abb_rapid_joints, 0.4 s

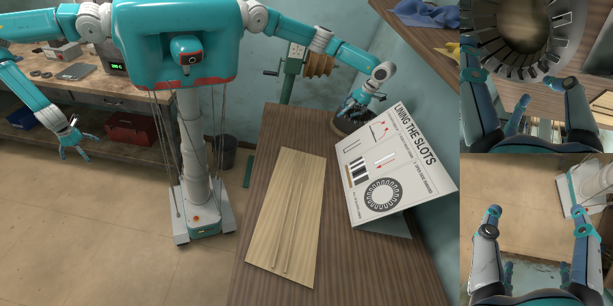R joints -11 91 -48 120 65 -51 8, 102 -485 918, -25 2 -97, 87 45 -21, 126, tips 0 -73 123, 72 0 123, 0 72 123, -72 0 123. L joints 1 73 -1 61 -103 96 -5, 245 709 1024, -21 -14 -97, 90 36 -24, 33, tips 0 23 123, 96 0 108, 0 -23 123, -96 0 108. Torso joints 652. Base. Camera 933 -71 1605, -67 21 -71, 26 96 3
T_ROB_R: MoveAbsJ [-11.4,91.3,-48.3,120.5,65.0,-51.5,8.4], vmax, fine, tool0;
T_ROB_R: g_MoveTo 126.1;
T_ROB_R: Set_thumb [0.0,-72.6,123.2];
T_ROB_R: Set_index [72.4,0.0,123.3];
T_ROB_R: Set_middle [0.0,72.4,123.3];
T_ROB_R: Set_ring [-72.4,0.0,123.3];
T_ROB_L: MoveAbsJ [0.6,73.1,-0.6,60.8,-103.5,96.2,-5.4], vmax, fine, tool0;
T_ROB_L: g_MoveTo 32.8;
T_ROB_L: Set_thumb [0.0,22.9,123.3];
T_ROB_L: Set_index [96.4,0.0,108.0];
T_ROB_L: Set_middle [0.0,-23.3,123.0];
T_ROB_L: Set_ring [-96.4,0.0,108.4];
Set_torso [652.0];
Set_base [0.0,0.0,0.0];

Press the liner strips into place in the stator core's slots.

T_ROB_R: Set_thumb [0.0,-72.5,123.2];
T_ROB_R: Set_index [72.3,0.0,123.3];
T_ROB_R: Set_middle [0.0,72.3,123.3];
T_ROB_R: Set_ring [-72.3,0.0,123.3];
T_ROB_L: MoveAbsJ [2.4,75.5,1.5,53.4,-100.3,97.3,-13.1], vmax, fine, tool0;
T_ROB_L: g_MoveTo 33.1;
T_ROB_L: Set_thumb [0.0,23.2,123.4];
T_ROB_L: Set_index [96.4,0.0,108.1];
T_ROB_L: Set_middle [0.0,-22.8,123.1];
T_ROB_L: Set_ring [-95.6,0.0,108.6];
